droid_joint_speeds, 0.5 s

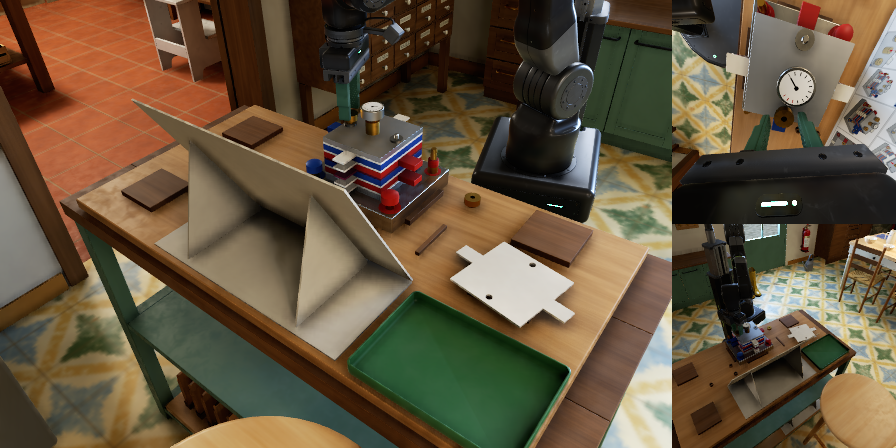R joints 38 22 82 0 76 -130, 378 -329 181, 0 0 -100, 100 5 0, 39. Torso joints 328. Base. Camera 1228 34 645, -71 -34 -62, -39 92 -6

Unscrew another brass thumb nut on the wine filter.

[0.00, -0.06, -0.11, 0.00, 0.16, 2.14, 0.65, 0.000, 0.000, 0.000, 0.000]
